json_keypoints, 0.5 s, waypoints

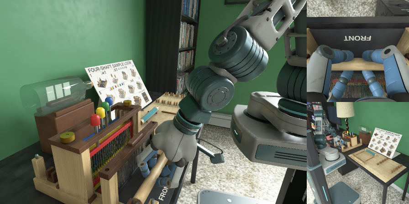R 405 315 64, 39 -6 -92, 75 59 28, 33, tips 0 -25 155, 26 0 156, 0 27 157, -27 0 157. Base. Camera 326 679 388, 23 -92 -33, -97 -25 2
{"arm": {"points": [357.4, 322.7, 174.2, 384.5, 299.6, 56.6, 424.6, 331.2, 71.6], "thumb": [0.0, -25.3, 155.4], "index": [25.6, 0.0, 156.3], "middle": [0.0, 26.8, 156.7], "ring": [-27.0, 0.0, 156.6]}, "base": [0.0, 0.0, 0.000]}

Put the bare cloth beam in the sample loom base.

{"arm": {"points": [340.8, 325.3, 175.4, 370.3, 307.1, 58.9, 399.9, 330.2, 69.3], "thumb": [0.0, 6.0, 136.5], "index": [-20.7, -1.0, 119.5], "middle": [0.0, -20.4, 120.5], "ring": [20.4, 0.0, 120.4]}, "base": [-0.5, 0.0, 0.003]}
